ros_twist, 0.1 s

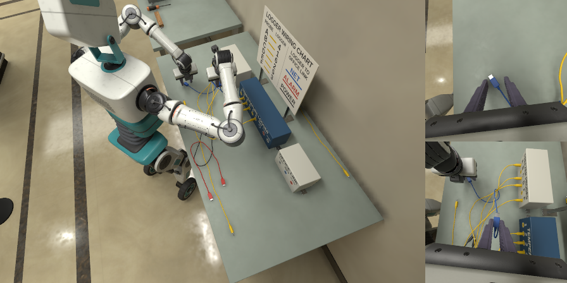R 383 -290 181, 26 29 -92, 74 -67 0, 16. L 411 -18 28, 22 33 -92, 83 -56 -1, 45. Base. Camera -229 -737 973, 35 32 -88, 57 -82 -7

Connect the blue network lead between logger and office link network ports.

right_twist: {linear: {x: 0.000, y: 0.000, z: 0.000}, angular: {x: 0.00, y: 0.00, z: 0.00}}
right_gripper: {position: 0.000}
left_twist: {linear: {x: 0.001, y: 0.005, z: -0.024}, angular: {x: 0.00, y: -0.03, z: -0.02}}
left_gripper: {position: 0.045}
cmd_vel: {linear: {x: 0.000, y: 0.000}, angular: {z: 0.00}}
